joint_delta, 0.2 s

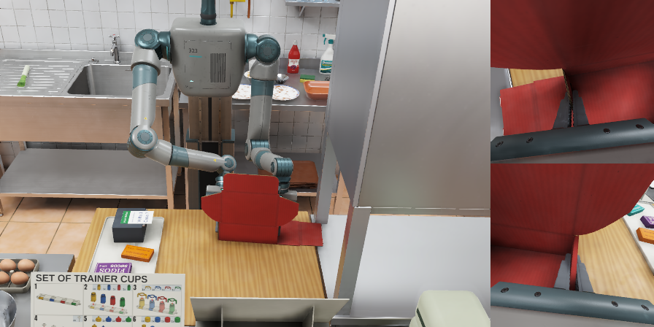R joints 55 3 -110 92 5 -91 113, 578 64 32, 76 -7 -65, -8 -100 0, 9. L joints 11 -4 13 105 0 -97 -19, 571 282 18, 30 -4 -95, -12 -99 0, 5. Torso joints 927. Base. Camera 2089 95 1264, -85 3 -53, 2 100 3

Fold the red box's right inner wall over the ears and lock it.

R497499496496487501507498 L499503501486505507494499
